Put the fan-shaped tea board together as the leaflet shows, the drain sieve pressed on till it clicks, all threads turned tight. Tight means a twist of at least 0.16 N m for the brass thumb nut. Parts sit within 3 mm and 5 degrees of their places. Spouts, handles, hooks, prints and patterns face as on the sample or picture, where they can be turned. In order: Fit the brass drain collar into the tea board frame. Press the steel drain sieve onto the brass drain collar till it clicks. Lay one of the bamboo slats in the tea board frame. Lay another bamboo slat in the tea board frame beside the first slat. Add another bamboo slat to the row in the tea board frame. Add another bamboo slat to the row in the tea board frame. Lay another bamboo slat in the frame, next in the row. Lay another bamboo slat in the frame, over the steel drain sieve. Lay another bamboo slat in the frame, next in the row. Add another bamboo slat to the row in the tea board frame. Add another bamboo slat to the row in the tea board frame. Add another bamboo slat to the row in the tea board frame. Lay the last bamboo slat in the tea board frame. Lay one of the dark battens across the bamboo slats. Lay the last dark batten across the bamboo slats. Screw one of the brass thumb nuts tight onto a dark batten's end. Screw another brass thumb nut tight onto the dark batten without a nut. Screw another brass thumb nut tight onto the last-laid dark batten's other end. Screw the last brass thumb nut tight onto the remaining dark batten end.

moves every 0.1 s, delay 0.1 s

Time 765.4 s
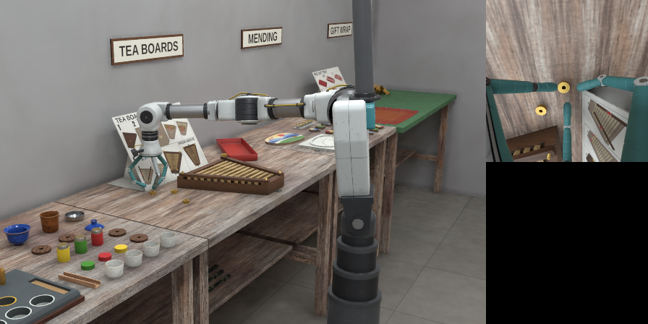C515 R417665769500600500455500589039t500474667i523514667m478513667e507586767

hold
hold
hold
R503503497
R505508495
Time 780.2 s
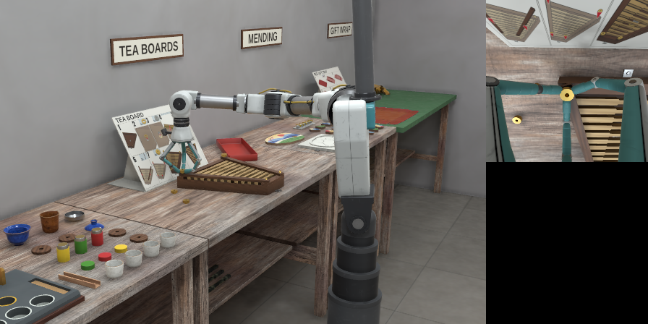C515 R443657791500600500590500543018t500484666i513508666m486507666e533586795

R501497499500570500500
R501497499500570500500
R501497499500570500500
R501497499500571500500
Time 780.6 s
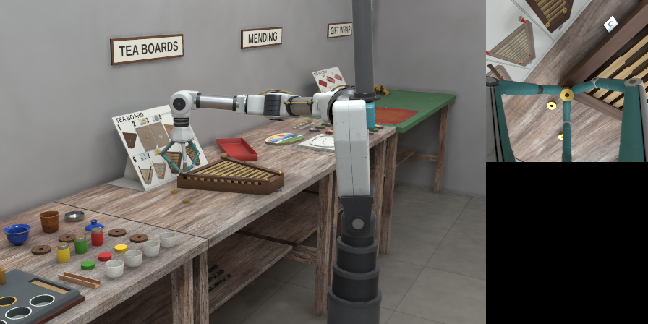C515 R443657791500600500593500464018t500484666i513508667m486507666e533587794

R501497499500571500500
R501497499500570500500
R501497499500570500500
R501497499500570500500e498500499
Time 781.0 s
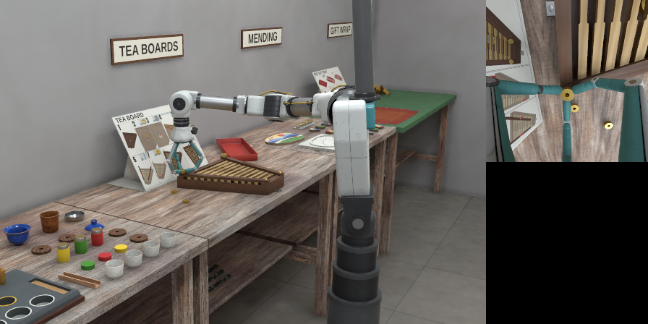C515 R443657791500600500529500404018t500484666i513508667m487508666e533589794

R501497499500570500500
R501497499500570500500
R501497499500570500500
R501497499500571500500
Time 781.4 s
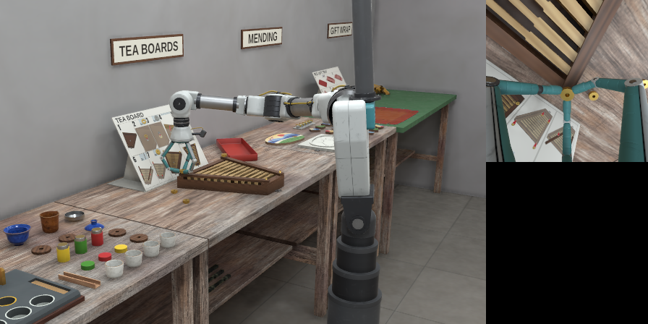C515 R443657792500600500459500409018t500484666i514508667m487508666e533589794

R501497499500571500500
R501497498500567500500m510497495
R501497498500548500500
hold
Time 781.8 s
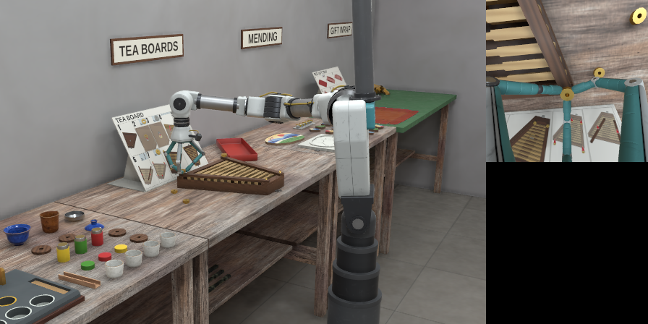C515 R443657792500600500406500465018t500484666i514508667m487508666e533590794

Rt500505497i491494494m507497496
Rt500504498i493495495m506498497
Ri493496496
Ri492496496
hold
hold
R501496498
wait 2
